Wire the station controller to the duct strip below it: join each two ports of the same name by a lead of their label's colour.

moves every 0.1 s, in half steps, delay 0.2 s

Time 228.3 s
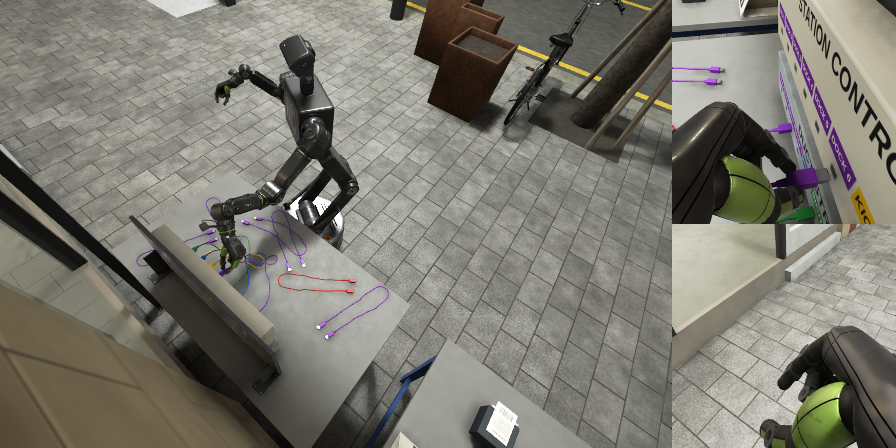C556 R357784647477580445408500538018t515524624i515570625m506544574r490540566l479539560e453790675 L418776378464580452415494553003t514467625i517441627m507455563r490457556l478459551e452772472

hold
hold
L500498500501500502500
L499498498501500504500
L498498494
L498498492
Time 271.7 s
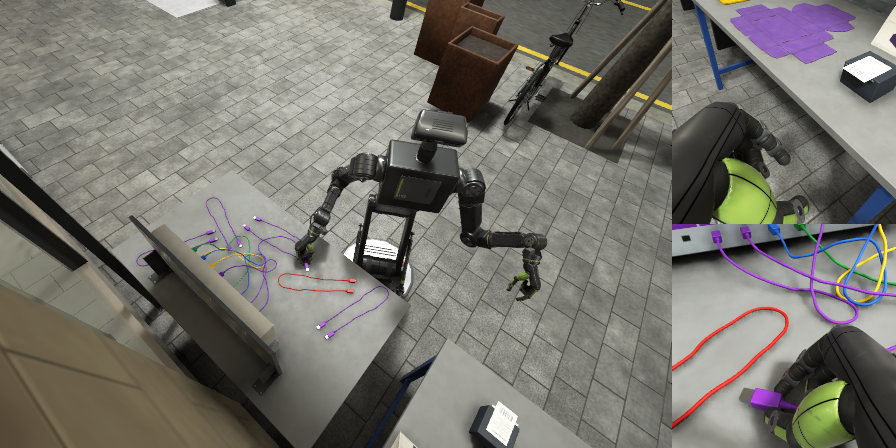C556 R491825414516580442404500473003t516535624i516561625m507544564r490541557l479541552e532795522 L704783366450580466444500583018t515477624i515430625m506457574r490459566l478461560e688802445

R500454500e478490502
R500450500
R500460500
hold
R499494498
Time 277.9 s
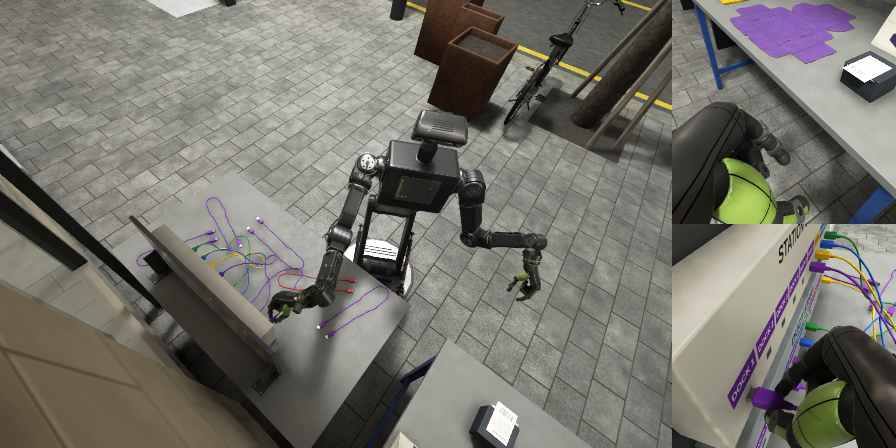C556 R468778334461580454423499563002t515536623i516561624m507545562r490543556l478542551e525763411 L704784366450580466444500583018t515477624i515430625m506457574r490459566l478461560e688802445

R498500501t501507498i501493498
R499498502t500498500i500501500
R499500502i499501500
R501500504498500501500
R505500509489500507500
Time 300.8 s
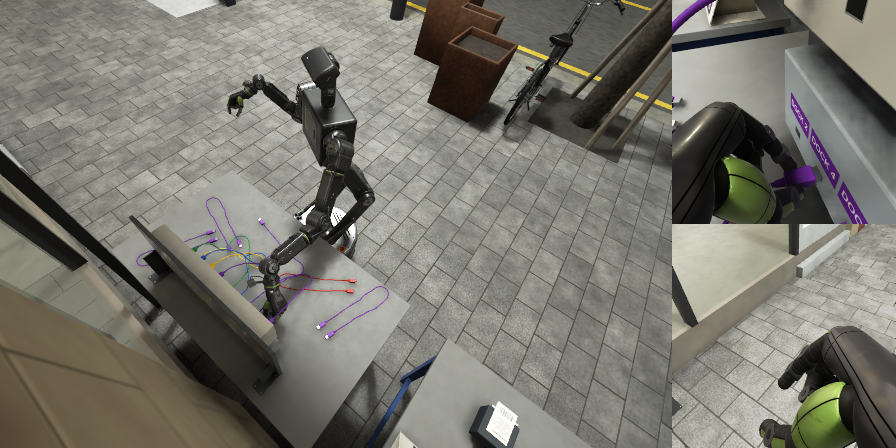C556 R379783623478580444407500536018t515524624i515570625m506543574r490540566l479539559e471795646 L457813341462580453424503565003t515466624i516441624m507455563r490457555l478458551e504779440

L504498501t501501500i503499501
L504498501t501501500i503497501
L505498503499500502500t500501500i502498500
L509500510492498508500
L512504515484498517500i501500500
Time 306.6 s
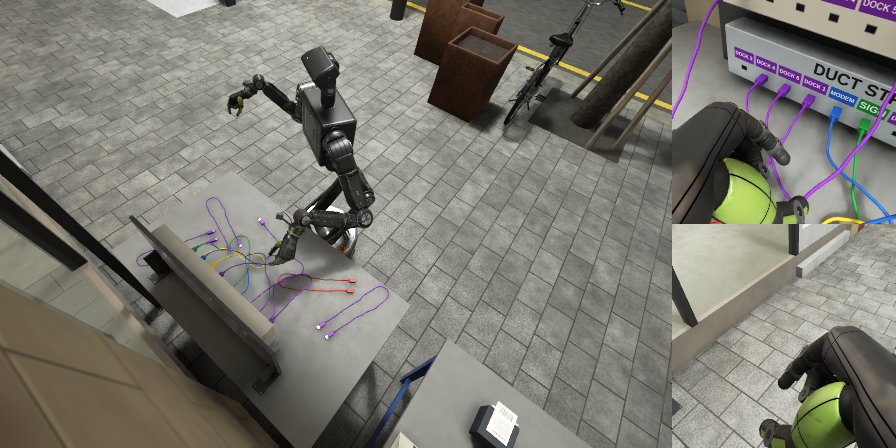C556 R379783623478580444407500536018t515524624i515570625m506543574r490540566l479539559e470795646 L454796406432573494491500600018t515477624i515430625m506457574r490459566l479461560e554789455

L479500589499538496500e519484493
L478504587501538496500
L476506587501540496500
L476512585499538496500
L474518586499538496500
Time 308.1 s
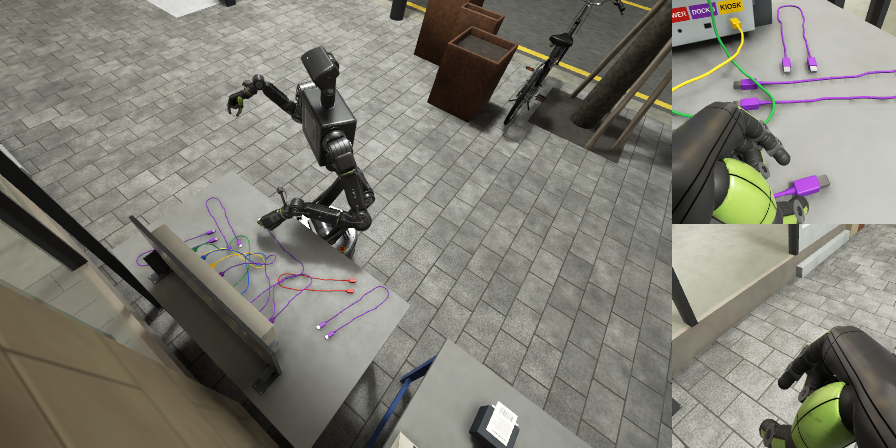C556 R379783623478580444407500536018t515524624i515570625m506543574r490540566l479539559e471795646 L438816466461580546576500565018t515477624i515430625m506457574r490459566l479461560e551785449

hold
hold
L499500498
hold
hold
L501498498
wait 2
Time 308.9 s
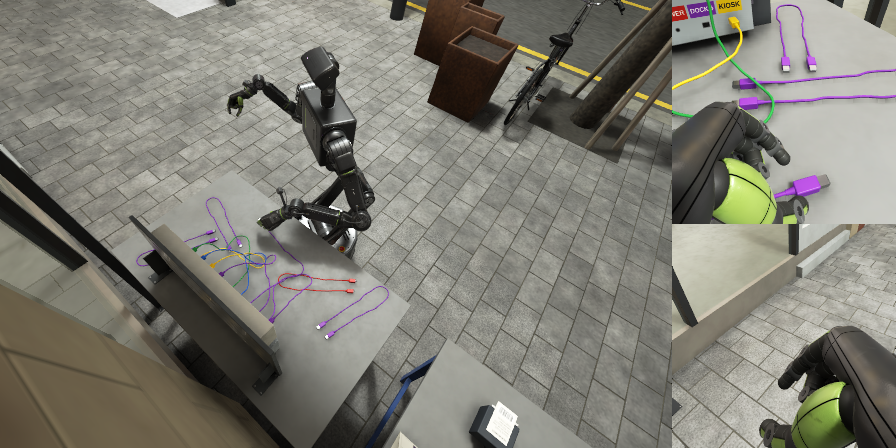C556 R379783623478580444407500536018t515524624i515570625m506543574r490540566l479539559e471795646 L438816466461580545576500565018t515477624i515430625m506457574r490459566l479461560e552785449

L491508507t500496500i499503500
L483520513
L486534510
L495542504t500496500i500503500
L500536500t501484496i502515496m500500498r500500498l500500498
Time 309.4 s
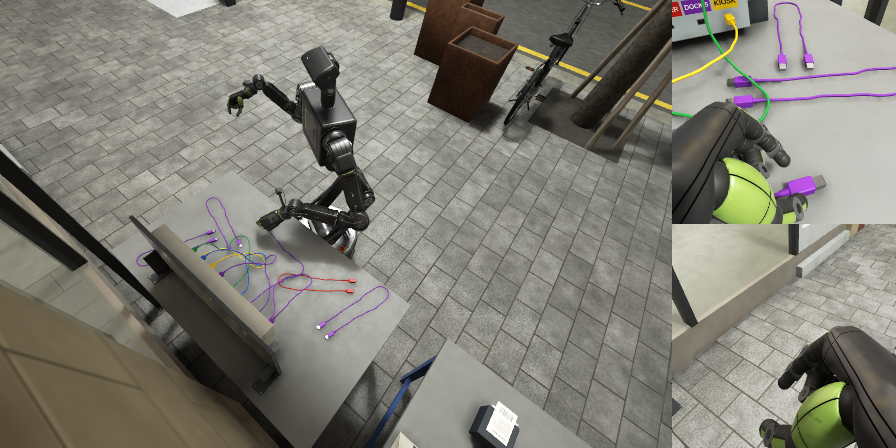C556 R379783623478580444407500536018t515524624i515570625m506543574r490540566l479539559e471795646 L436820467461580545576500565014t515473624i515432625m506457574r490459566l479461560e549788452

L502522499t500495499i501505499m500499500r500501500l500500499
Lt501486496i502514496m500499498r500500498l500500498
L502504499t499508502i499494502m500500502r500500501l500500501
Lt499509502i499493502
Lt499511502i499492502m500500502
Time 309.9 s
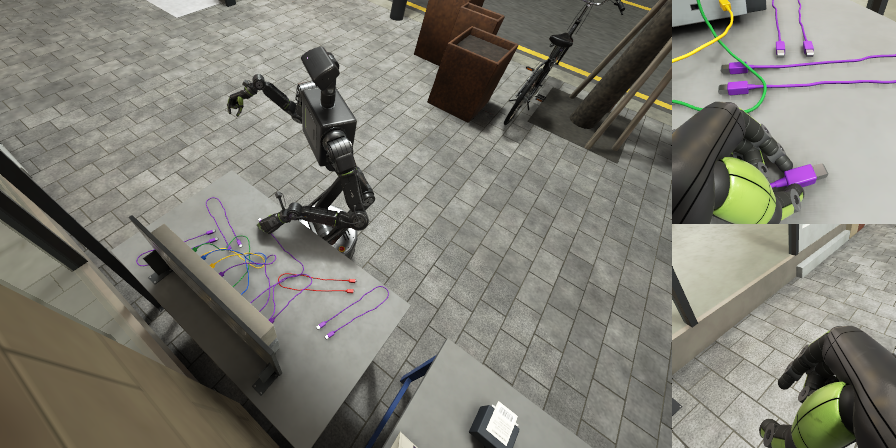C556 R379783623478580444407500536018t515524624i515570625m506543574r490540566l479539559e471795646 L435825467460580545576501565004t516466623i516439624m506456572r490460564l478461558e550790453

Li500497501
Lt499497500i500504500
Lt499493500i500506500
Li500507500
Lt499494500i501506500
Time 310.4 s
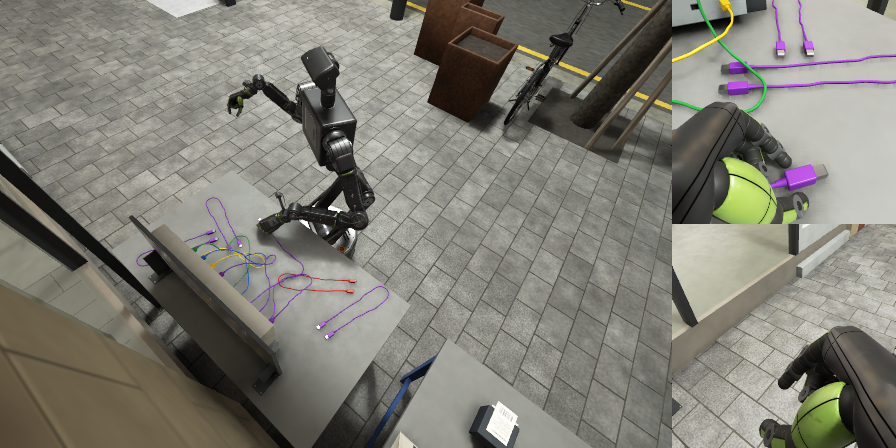C556 R379783623478580444407500536018t515524624i515570625m506543574r490540566l479539559e471795646 L435825467460580545576501565013t516473625i515434626m506456575r490460566l478461559e550790453

Lt499494500i501507500
Lt499498499i500503499
Lt500487495i502513495m500500498r500500499l501500499
Lt501476490i504524489m500500497r500500497l501500497
Lt503468485i506530485
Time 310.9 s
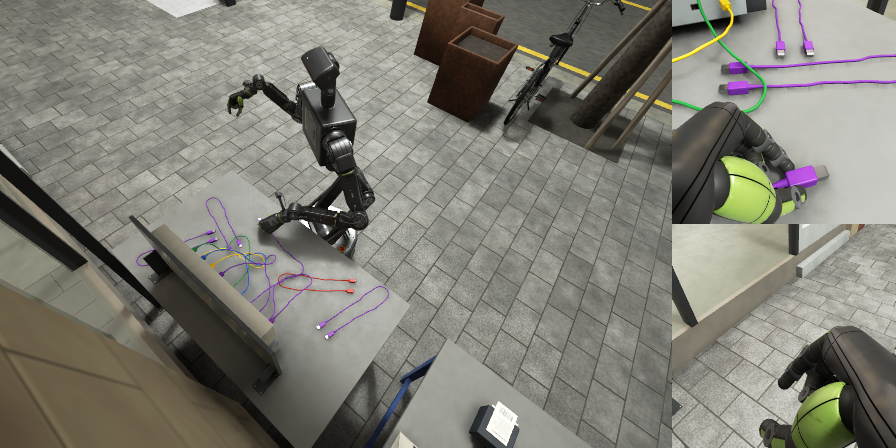C556 R379783623478580444407500536018t515524624i515570625m506543574r490540566l479539559e471795646 L436825467460580545576500565004t516467625i516440626m506456574r490460566l478461559e550790453

Lt502472488i504526487m500500497r500500497
Lt502472488i502528486m500500497r500500497l501500498
Lt502474489i504527488m500500497l501499498
Lt503472488i506528487m500500497r500500497l500500498
Lt503470487i506529486m500500497r500500497l500500498
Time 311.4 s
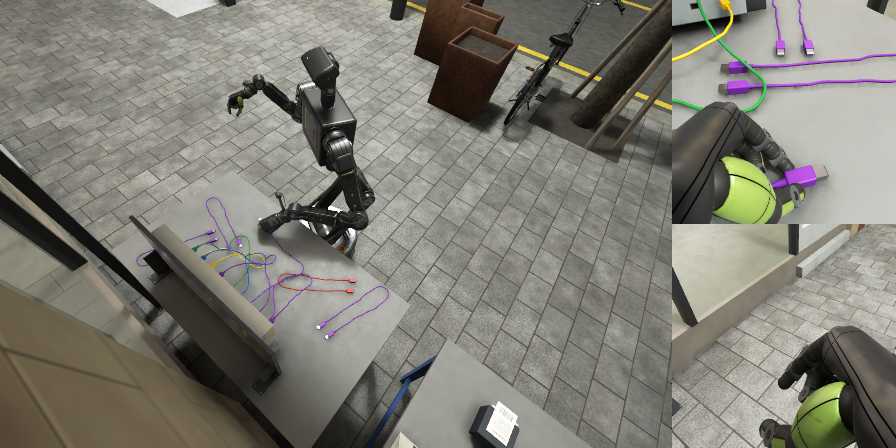C556 R379783623478580444407500536018t515524624i515570625m506543574r490540566l479539559e471795646 L435825467461580545576500565002t516466624i516441625m506456569r490460561l479460555e550790454

L500498500m500500497l500500498
L500492500m500500497r500499497l500499498
L501482498t502474489i505527488m500500497l500499498
L502468491t501482493i503519492m500500497
L502456485t501487496i502514495r499499499l500499499
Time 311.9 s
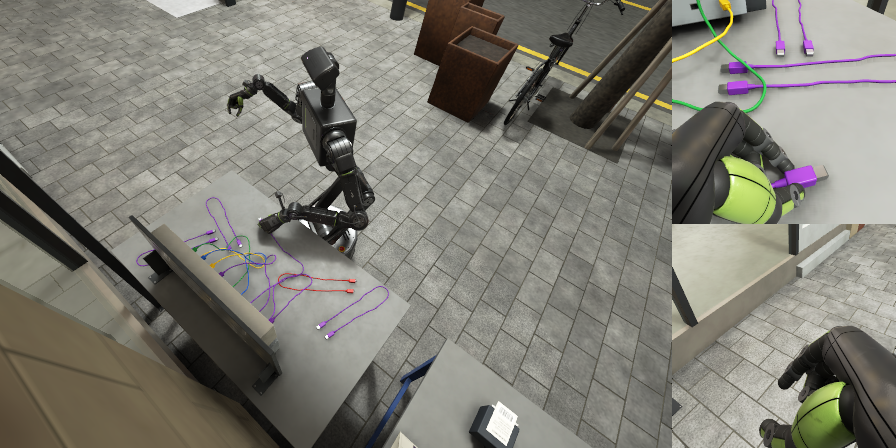C556 R379783623478580444407500536018t515524624i515570625m506543574r490540566l479539559e471795646 L436824467461580545576500565002t516465624i516441625m507456565r491459558l479460552e549790453

L501450481m500499498l500499499
L503450482r499499499
L503468489r500498499
L501488496
hold
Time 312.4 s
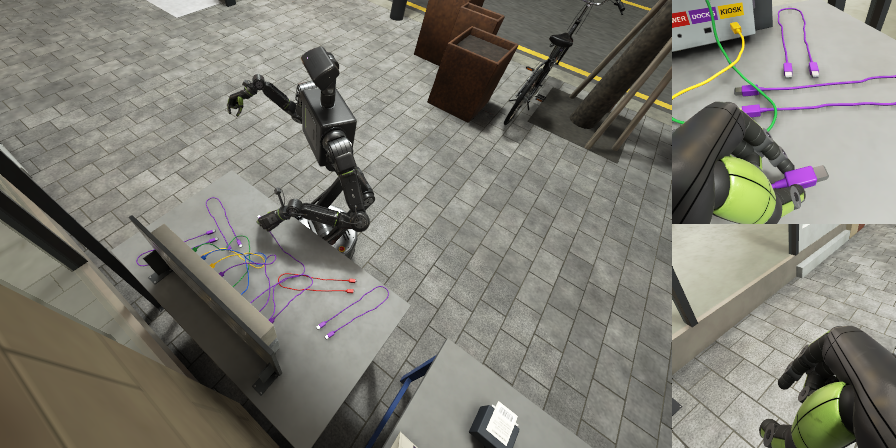C556 R379783623478580444407500536018t515524624i515570625m506543574r490540566l479539559e471795646 L436813464461580545576500565004t516467624i516441626m507455562r490458556l478458551e550784447

L500498500
L501494498500498500500e500494494
L507470481500486500500
L513446463500474500500
L515432450500466500500
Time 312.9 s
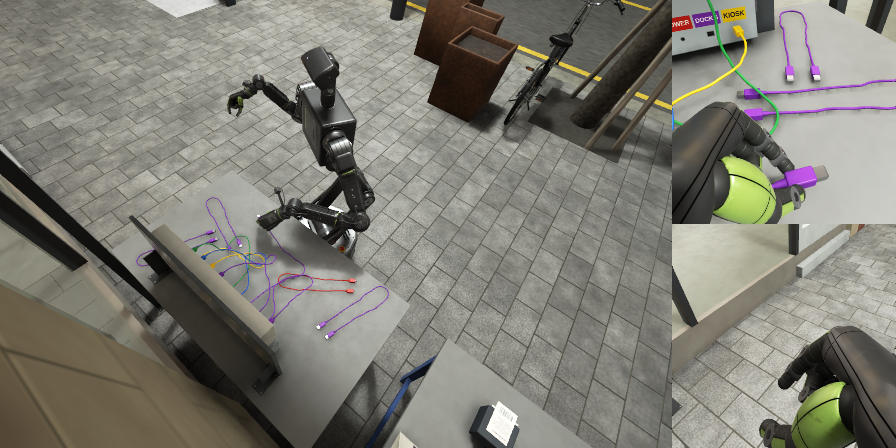C556 R379783623478580444407500536018t515524624i515570625m506543574r490540566l479539559e471795646 L436810462459580544573500568004t516467624i516441626m507455562r490457556l478458551e550783446

L515430440500462500500t502482494i503517494
L515432436500462500500t503479492i504520492
L515434434500462500500t503476490i504522490
L514436432499462498500t503474489i504526488
L514438430499462498500t503472488i502529486
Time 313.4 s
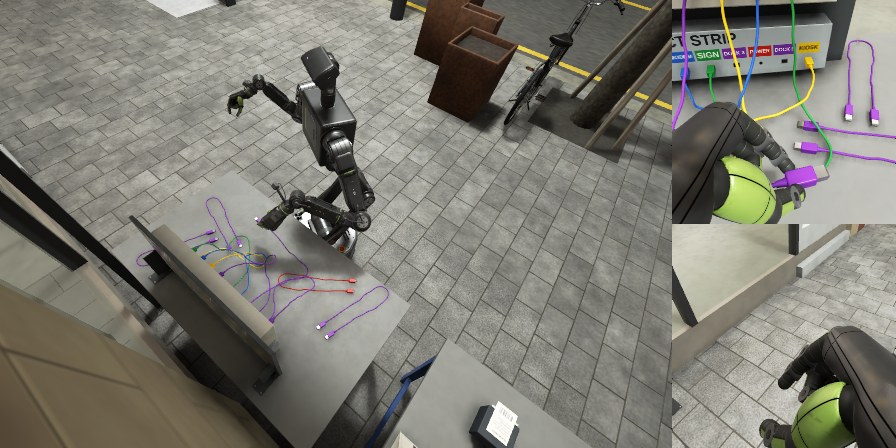C556 R379783623478580444407500536018t515524624i515570625m506543574r490540566l479539559e471795646 L440793446446580528546500589003t516466624i519441626m507455562r490457556l478458551e549783445

L514440430500462500500t505471487i501530484e472484474
L514442430500462500500t506474489i503527487e469480471
L513444426500462500500t506476490i504524489e465478470
L511448426500462500500t504484494i502515494e461476471
L510450425499462498500t502486495i502513495
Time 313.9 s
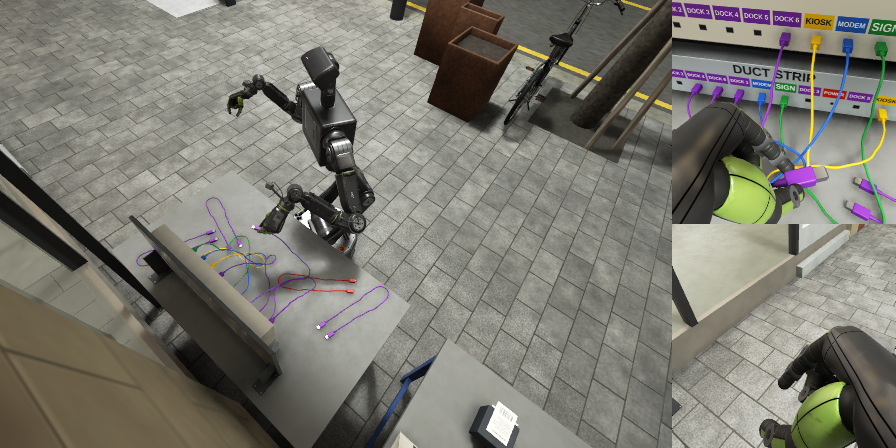C556 R379783623478580444407500536018t515524624i515570625m506543574r490540566l479539559e470795646 L443777425440580508513500599003t517466624i516441625m507455562r490457556l478458551e541779439

L508452423499462498500
L507454419500462500500t500487496
L507460419500462500500
L504466416499462498500
L501472415499462498500
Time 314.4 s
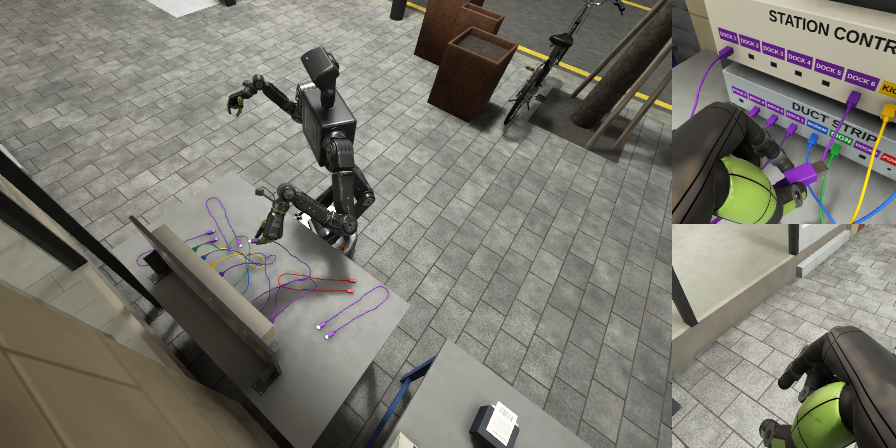C556 R379783623478580444407500536018t515524624i515570625m506543574r490540566l479539559e470795646 L445765403442580487477500597003t518466624i516440625m507455562r490457556l478458551e530772432

L497482414498462501500
L493494413498462501500t500483494i503517494
L489510414500462500500t500480492i503520492
L484526417500462500500t500477491i504523490e442488501
L477544430498462499500t501475490i505526489
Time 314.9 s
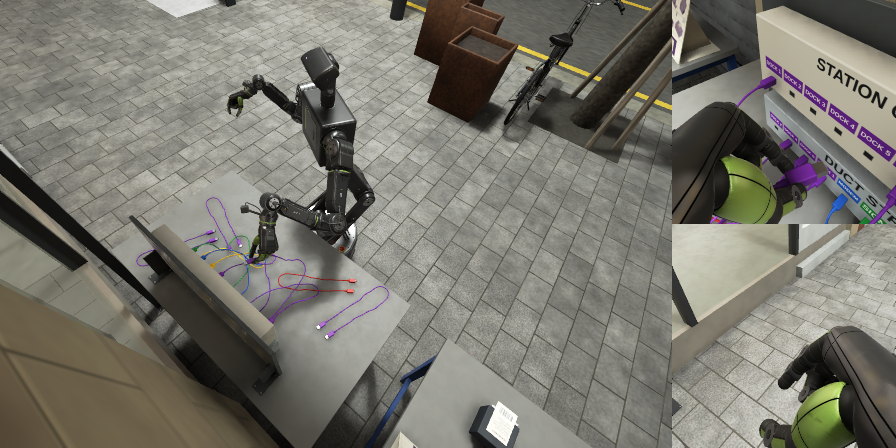C556 R379783623478580444407500536018t515524624i515570625m506543574r490540566l479539559e470795646 L445762378450580467445500583003t518466624i516441625m507455562r490457556l478458551e516766429

L474556443498464499500t502472488i506529487
L477556461498472499500t503471487i503530485
L483546476498480501500t504471487
L491526490
L498508499t503478491i504523490
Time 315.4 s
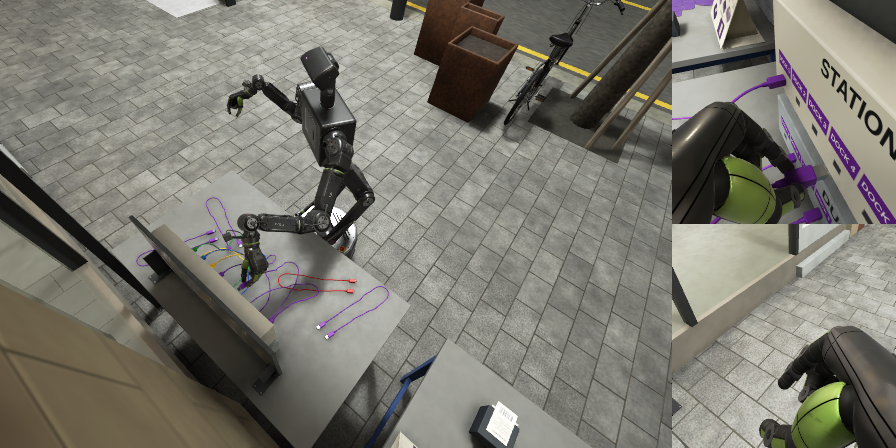C556 R379783623478580444407500536018t515524624i515570625m506543574r490540566l479539559e471795646 L439775363462581454423501564002t516465624i516441625m507455562r490457556l478458551e502766432

L502500501500500500500t502486495i503515494
Lt501487496i501514495
L501498502t502487496
hold
hold
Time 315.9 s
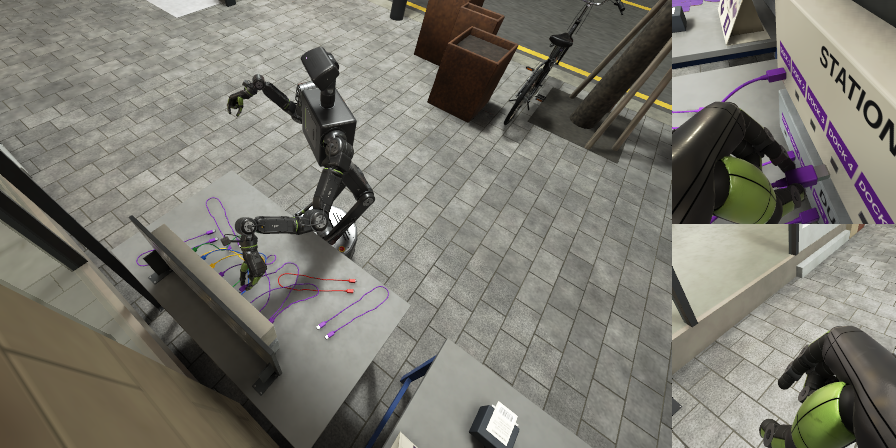C556 R379783623478580444407500536018t515524624i515570625m506543574r490540566l479539559e471795646 L439776363463580454423500563004t517466624i516441625m507455562r490457556l478458551e501766433

hold
hold
L501498496501500496500
L499496490502500491500
L498496492502500493500
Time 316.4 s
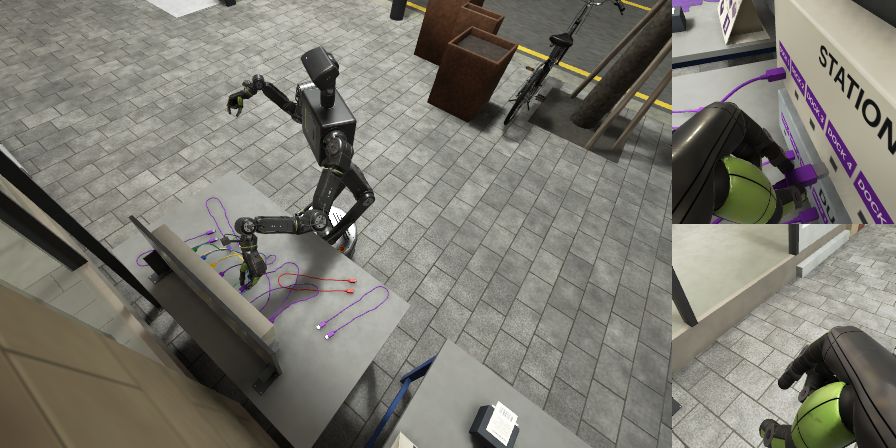C556 R379783623478580444407500536018t515524624i515570625m506543574r490540566l479539559e471795646 L439776362464581454423501563004t517466624i516441625m507455562r490457556l478458551e500766433

L496496495
hold
hold
hold
L502498501
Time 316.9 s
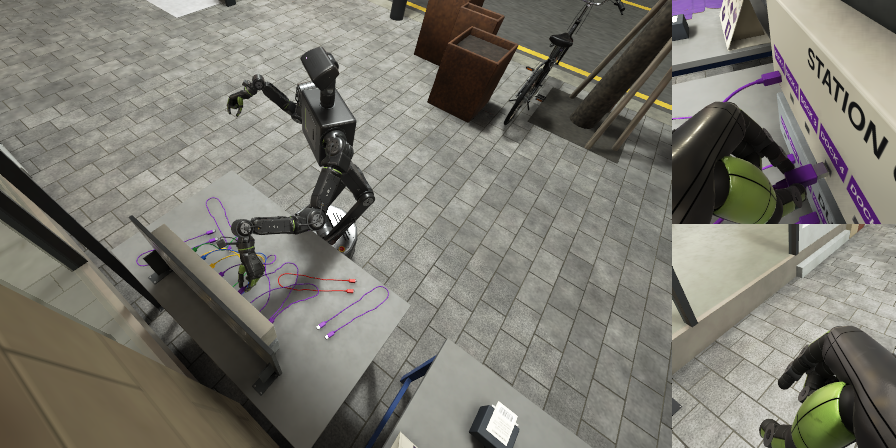C556 R379783623478580444407500536018t515524624i515570625m506543574r490540566l479539559e471795646 L438776361466583455423503563004t517466624i516441625m507455562r490457556l478458551e498764433

hold
L503498503
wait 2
Lt500486495
hold
L502496499
L501496498499502496500
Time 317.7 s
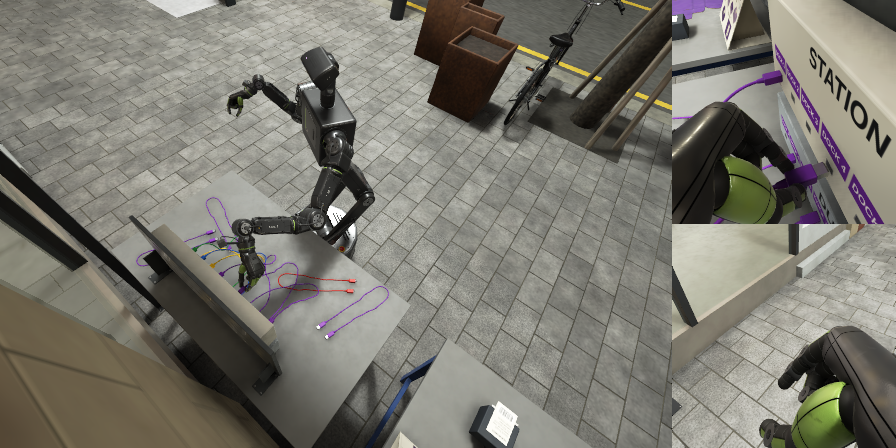C556 R379783623478580444407500536018t515524624i515570625m506543574r490540566l479539559e471795646 L438776361466583455423503563003t517466624i516441625m507455562r490457556l478458551e498765433

L501496496498504494500
L498496494499504496500
L496498495
hold
L500498500
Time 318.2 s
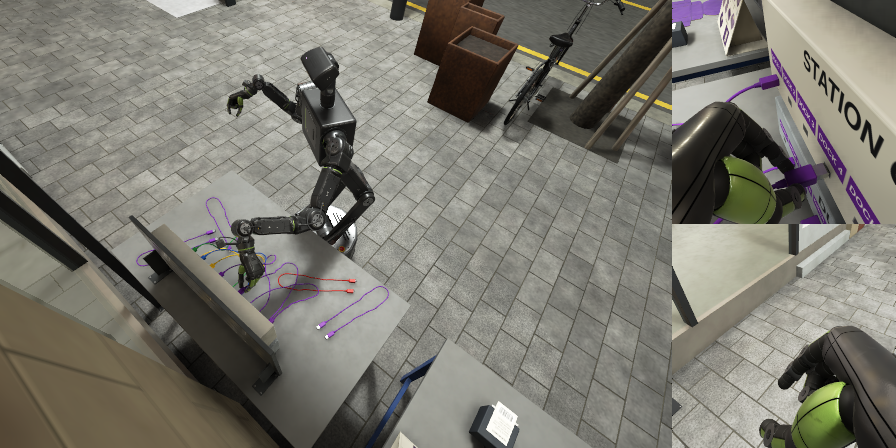C556 R379783623478580444407500536018t515524624i515570625m506543574r490540566l479539559e471795646 L438776360468583455424506565003t517466624i516441625m507455562r490457556l478458551e497764432

hold
hold
hold
hold
hold
hold
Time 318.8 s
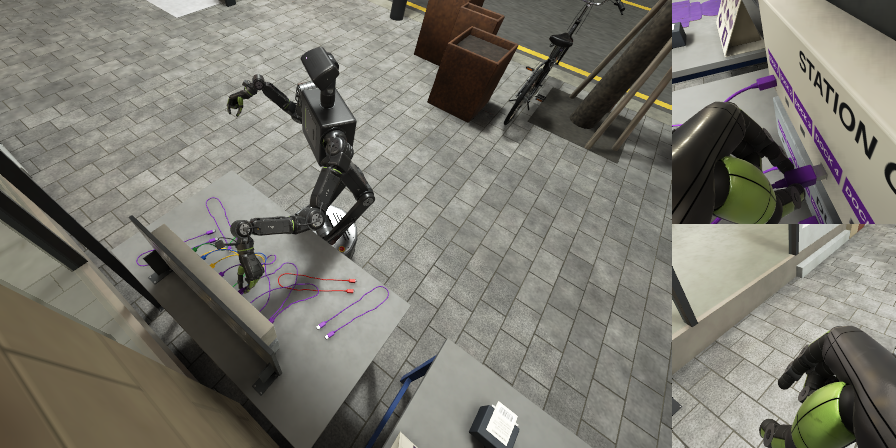C556 R379783623478580444407500536018t515524624i515570625m506543574r490540566l479539559e471795646 L438776360468583455424506565003t516466624i516441626m507455562r490457556l478458551e497764432

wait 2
L498498499
L495498497
L493498496502500501500
L493500496503500503500t502484495i503518493m500500501
L495500495t502481493i504521491
L495500495501502502500t503478492i504524490
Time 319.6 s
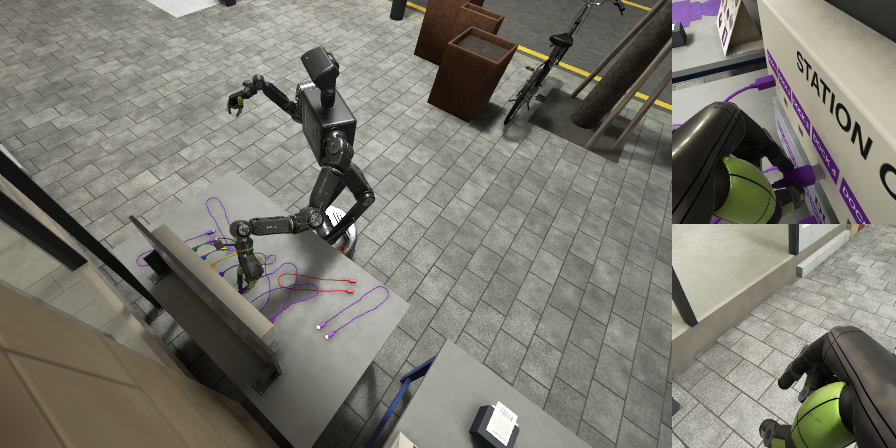C556 R379783623478580444407500536018t515524624i515570625m506543574r490540566l479539559e470795646 L437776359468584456424504564003t516466624i516440626m507455562r490457556l478458551e495763433

Lt503475490i505526488
Lt503472489i504529486
L496500499t503471487i503531484
Li505530485
hold
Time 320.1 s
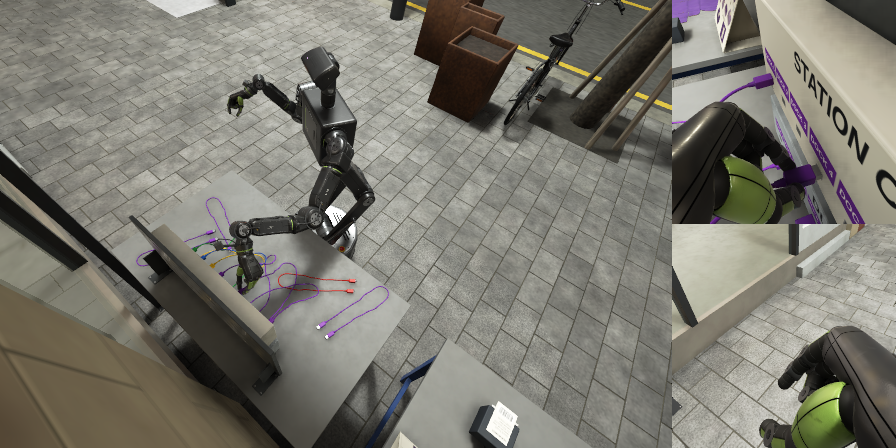C556 R379783623478580444407500536018t515524624i515570625m506543574r490540566l479539559e470795646 L436776359467584456424503565002t516465624i516441625m507455563r490457556l478458551e495763433

hold
L499500498499508502500
L501502498497518503500
L499502498497520503500
L498500499499512504500
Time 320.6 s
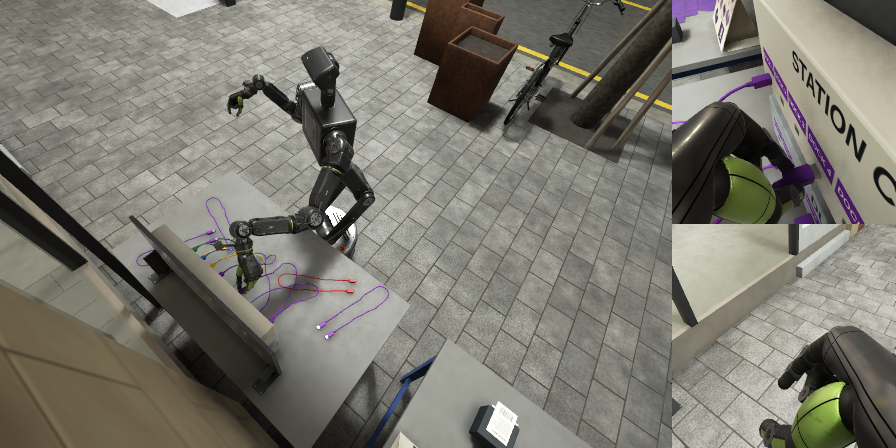C556 R379783623478580444407500536018t515524624i515570625m506543574r490540566l479539559e470795646 L436776359464583457426503567002t516465624i516441625m507455563r490457556l478458551e498764432

L494500500501498504500
L490502501502484501500
L487502499502482501500
L486500495501490504500
L488502493501498504500
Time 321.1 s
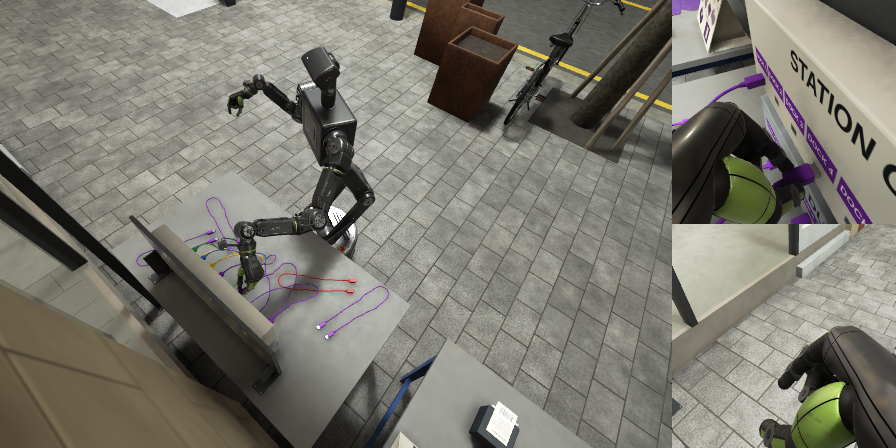C556 R379783623478580444407500536018t515524624i515570625m506543574r490540566l479539559e470795646 L436776359463582457426502567002t516465624i516441625m507455563r490457556l478458551e496764433

L489502491503502503500
L487504491
hold
L488504493499502502500t506472488
hold
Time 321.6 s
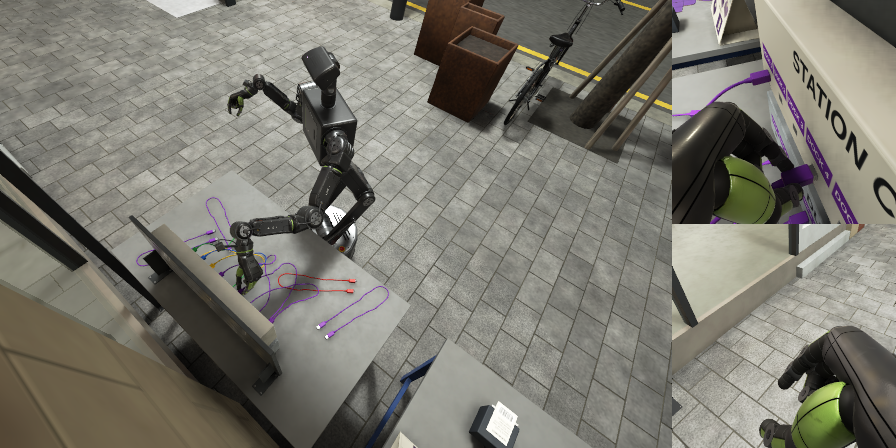C556 R380783623478580444407500536018t515524624i515570625m506543574r490540566l479539559e470795646 L436776358463582457424499564002t515465624i516440625m507455563r490457556l478458551e495763433

Lt506474488i506529486
L493502496t503487496i503515495
L500498500t500501500i500499500
L504498501t500502500i500498500
Lt499504500i499496500
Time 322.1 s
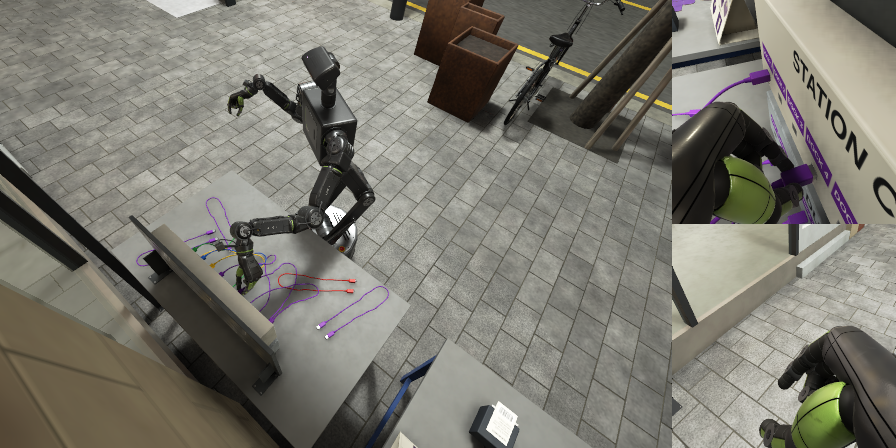C556 R380783623478580444407500536018t515524624i515570625m506543574r490540566l479539559e471795646 L436776358462582457424499565003t515465624i516440626m507455563r490457556l478458551e496763433

L505500505497500503500t500503500e515504496
L509500510490498509500
L514502513485498512500
L514502513481498514500t500501500i500501500m500500503r500501502l500501501
L512504513481498514500t500501500m500501507r500502506l500502505
